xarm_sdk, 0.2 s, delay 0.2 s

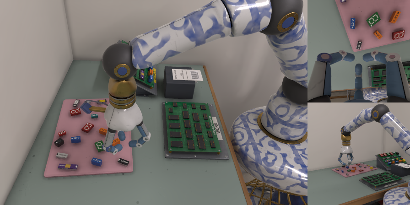R 574 163 87, -1 0 -100, -61 -79 1, 22, tips 0 -19 132, 17 10 132, -17 9 132. Base. Camera 524 604 594, -3 -78 -63, -100 0 6
arm.set_servo_cartesian([574.1, 162.6, 87.0, 179.4, 0.4, -37.9])
arm.set_gripper_position(134)
arm.move_thumb(0.0, -19.5, 132.4)
arm.move_index(16.8, 9.6, 132.2)
arm.move_middle(-16.5, 9.3, 132.3)
base.move(0.0, 0.0, 0.0)

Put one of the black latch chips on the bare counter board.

arm.set_servo_cartesian([574.1, 163.7, 41.4, 179.6, 0.2, -51.9])
arm.set_gripper_position(135)
arm.move_thumb(0.0, -19.6, 132.4)
arm.move_index(16.9, 9.6, 132.1)
arm.move_middle(-16.5, 9.4, 132.2)
base.move(0.2, 0.0, 0.0)
